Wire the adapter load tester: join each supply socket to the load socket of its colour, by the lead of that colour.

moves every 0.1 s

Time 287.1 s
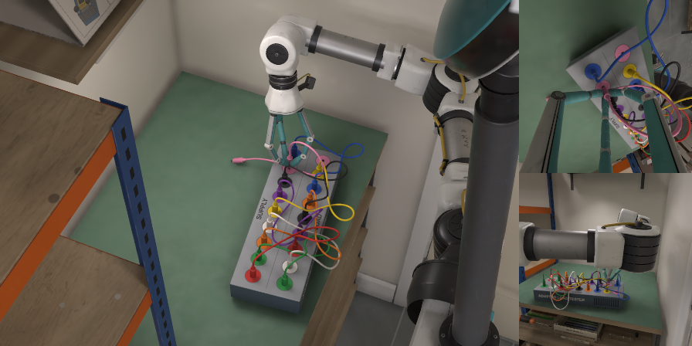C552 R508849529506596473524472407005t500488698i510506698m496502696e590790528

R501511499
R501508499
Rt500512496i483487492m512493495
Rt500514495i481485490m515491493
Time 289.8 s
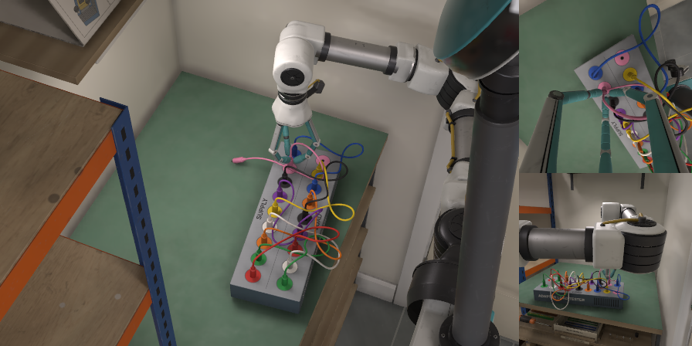C552 R509844529500600500525500403011t500486697i511509698m494504696e597788528

Rt500496503i502499502m494503504
Rt500499503i500497502m497501504
Rt500501502i498497501
Rt500506500i495497500m503498501
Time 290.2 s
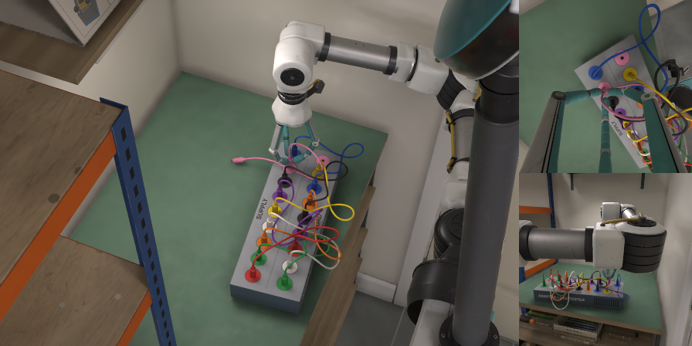C552 R509844529500600500525500403012t500485700i511506700m491505700e597788528

Rt500507500i495497500m505498500
Rt500506500i495497500m505497500
Rt500501500i495497500m505497500
Rt500504498i496498498m504497498
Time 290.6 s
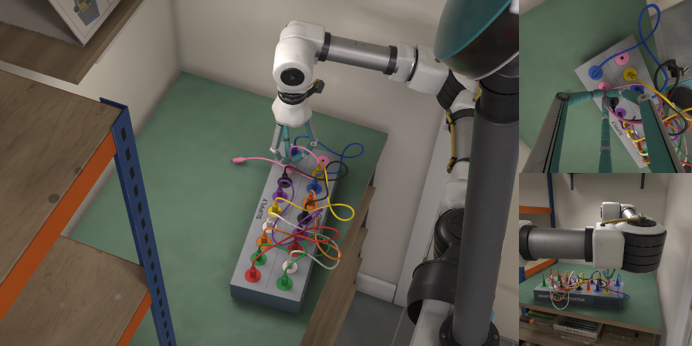C552 R509844529500600500525500403004t500489700i507504701m494503701e597788528

Rt500509496i491495495m509495495
Rt500513495i487492493m514492493
Rt500513495i485491493m515491493
Rt500512496
hold
R500500500
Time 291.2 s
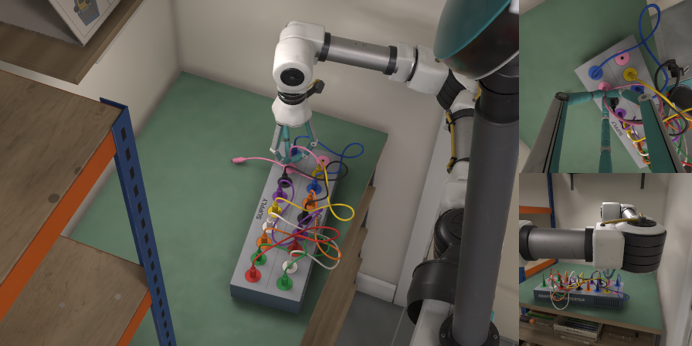C552 R509844529500600500525500403002t500491699i506504699m495503700e597788528

R500503502
R500506503
R500509503
R500513501
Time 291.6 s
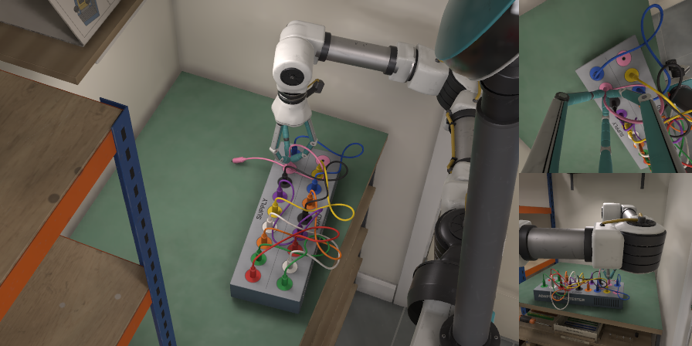C552 R509845530500600500525500403002t500491699i506504699m495503699e597788528

R500516501
R500516500
hold
hold
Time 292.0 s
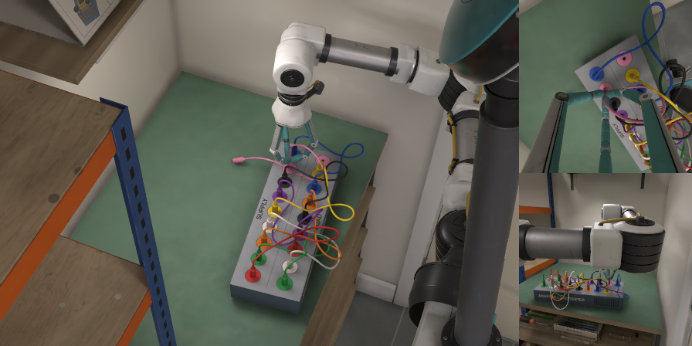C552 R509846530499600500525500403002t500491699i507504698m496503698e597788528

hold
R500504501
R500494501t500509497i488494497m509494497
R500484500t500500499i498499499m499500499
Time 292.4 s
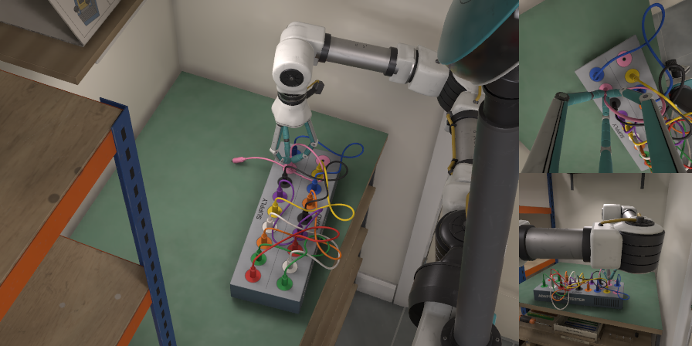C552 R509846530500600500525500403002t500492699i507505699m496503698e597788528

R500473499500499500500t500491500i507504500m489505500e497492501
R497458500501495502500t500489501i510504500m487506501
R492454502502489503500t500491501i510505501m489506502
R479477508504476505500i504502501m496502501
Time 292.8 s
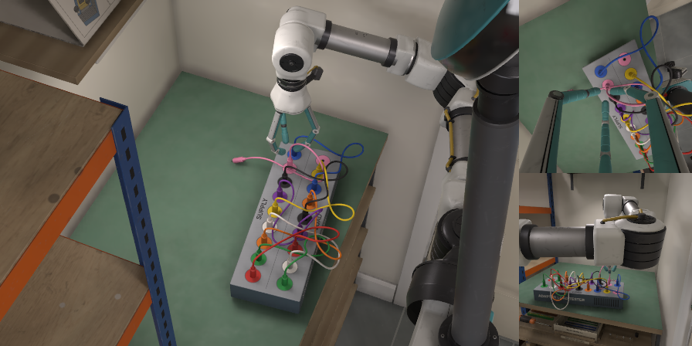C552 R508835531499600501530501405025t500481700i516509699m484509699e595785528

R467509514506463507500
R462537517509453509500
R462548518511451509500
R467548516511455508500
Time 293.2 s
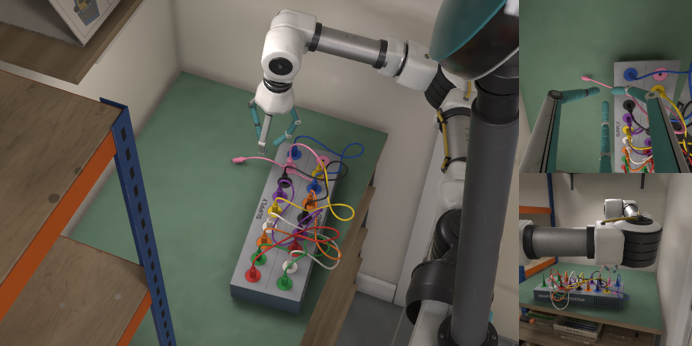C552 R495842537488599506571513431027t500480700i517510700m483509700e591787528

R469544515510463507500t500501500
R475536512507477505500
R481527508504489503500
R490515504
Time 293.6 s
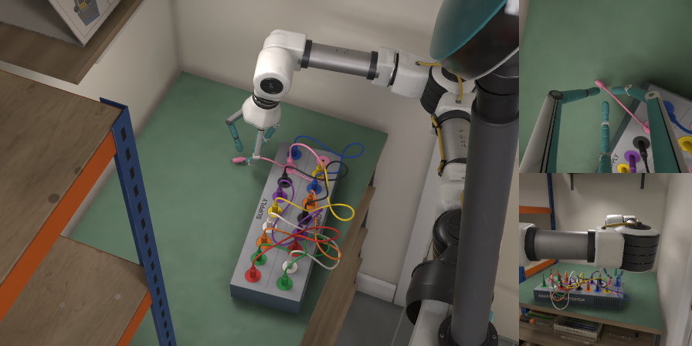C552 R485856542480598509589522460026t500481700i517510700m483509700e589791529

hold
hold
hold
hold
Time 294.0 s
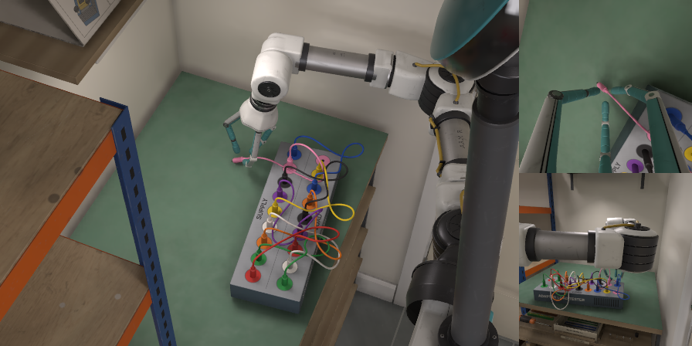C552 R484858543479597509589523460026t500481700i517510700m483509700e588791529

R497512501500497500500
R495525503500495500500
R495529503500495500500
R497522502
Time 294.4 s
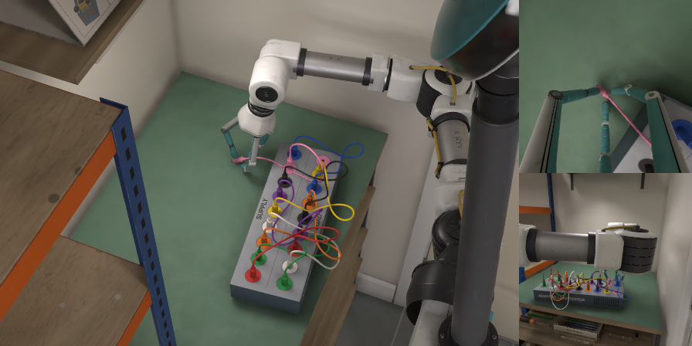C552 R482865544479597508591523464026t500481700i517510700m483509700e587793529

R499511500
R500505499501500501500
R500504500501500501500t500499500
R501504500501500502500
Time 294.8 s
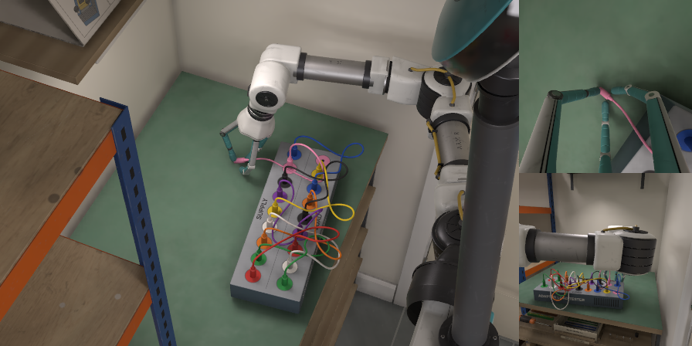C552 R481866544477597509590525465025t500482699i517510700m483509700e587794529

R502504499501500503500t500498501
R502504499502500504500t500498501i498498500m503499500
R500505499502500506500t500502500i495497499m505498499
R498505500503500508500t500506498i491495497m509495497
